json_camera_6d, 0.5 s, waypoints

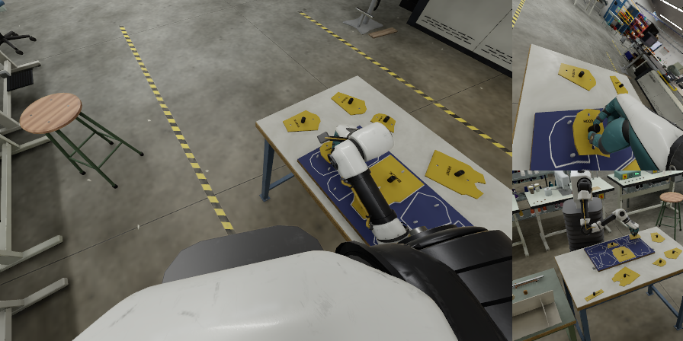R 269 -72 684, 2 46 89, 13 -88 45, 5, tips 16 32 124, 16 59 126, 7 45 62, -10 43 56, -22 42 51. Base. Camera 1489, 0 -49 -87
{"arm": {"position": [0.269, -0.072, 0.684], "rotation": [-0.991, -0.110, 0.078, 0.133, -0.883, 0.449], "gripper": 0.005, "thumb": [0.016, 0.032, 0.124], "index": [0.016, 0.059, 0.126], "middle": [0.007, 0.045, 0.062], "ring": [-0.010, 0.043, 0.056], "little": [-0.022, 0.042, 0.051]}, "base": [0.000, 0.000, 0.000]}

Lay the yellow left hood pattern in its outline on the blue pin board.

{"arm": {"position": [0.245, -0.045, 0.691], "rotation": [-0.996, -0.072, 0.057, 0.090, -0.884, 0.459], "gripper": 0.000, "thumb": [0.017, 0.040, 0.122], "index": [0.017, 0.050, 0.123], "middle": [0.007, 0.045, 0.062], "ring": [-0.011, 0.044, 0.055], "little": [-0.021, 0.042, 0.051]}, "base": [0.000, 0.000, 0.000]}
